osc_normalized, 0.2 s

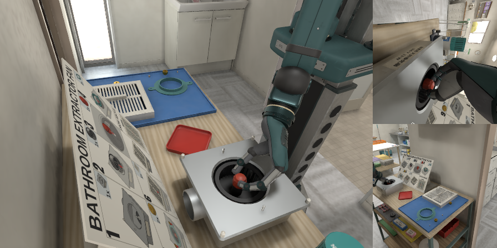R 562 321 85, 71 -17 -68, 15 98 -8, 23, tips 15 27 125, 21 66 126, 4 63 125. Base. Camera 837 544 496, -38 -67 -64, -89 45 5

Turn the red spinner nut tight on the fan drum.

[0.005, 0.000, -0.004, 0.107, 0.194, -0.172, 0.87, 0.005, 0.061, -0.012, 0.001, -0.037, -0.012, 0.000, -0.024, -0.002, 0.000, 0.000, 0.000]
